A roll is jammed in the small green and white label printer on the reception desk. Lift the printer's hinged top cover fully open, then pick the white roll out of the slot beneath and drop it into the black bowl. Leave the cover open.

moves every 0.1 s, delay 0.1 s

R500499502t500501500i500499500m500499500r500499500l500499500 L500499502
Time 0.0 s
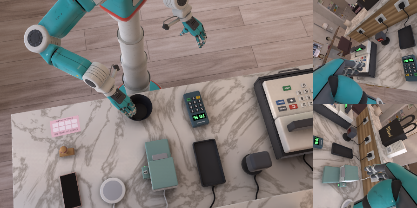C570 R471737337500600500583500443064t510492581i514569582m503570583r492570580l481569568e411701376 L525727392500600500418500557063t510508581i514431582m503430583r492430580l481431568e542690445

R502499500498502498500t500505501i500495501m500495500r500495500l500497502
R506498497496504495500t500507501i500494501
R512496494493507492500t500506500i500494500m500495500r500495500 L499500502
R516496491490509490500t500505500m500495500r500495500l500497501
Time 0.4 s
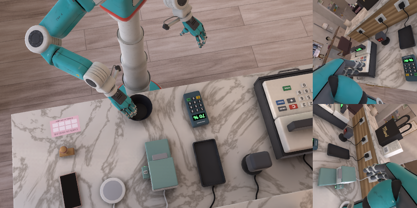C570 R473736335506600494579492439055t510499582i514563583m503565583r492565580l481566569e412703376 L525727392500600500418500557063t510508581i514431582m503430583r492430580l481431568e542690445

R518496490489511489500t500502500m500498500r500495500l500495502
R518496490489511488500t500514500i500493500m500495500r500497500
R518496489488511488500t500503500i500498500m500499500
R518496489488511489500t501513499i500493500m500495500
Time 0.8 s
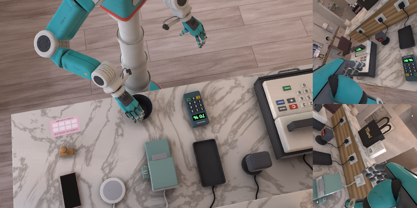C570 R482735329521594474563467430041t510508582i514557583m503560583r492560580l481561571e417712378 L525727392500600500418500557063t510508581i514431582m503430583r492430580l481431568e542690445

R519496490487511490500t500494500i500503500m500499500
R519496490487511490500i500503500m500501500
R519496489486511490500m500502500
R519496489486511491500
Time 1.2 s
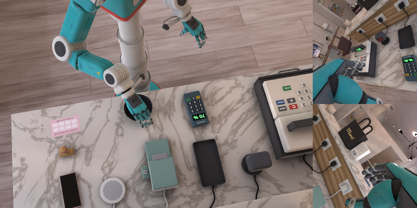C570 R490733324528585456548448429046t510503583i514559583m503560583r492560580l481561571e428723383 L525727392500600500418500557063t510508581i514431582m503430583r492430580l481431568e542690445

R519496490486511492500
R519496490486511492500
R517497491487510493500
R513498493490508494500
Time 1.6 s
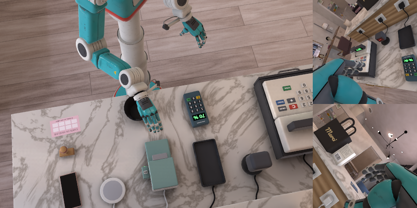C570 R498732318529572437530430435048t510502582i514560583m503560583r492560580l481561571e445731390 L525727392500600500418500557063t510508581i514431582m503430583r492430580l481431568e542690445

R508498497493505496500e521503505
hold
R499499501
hold
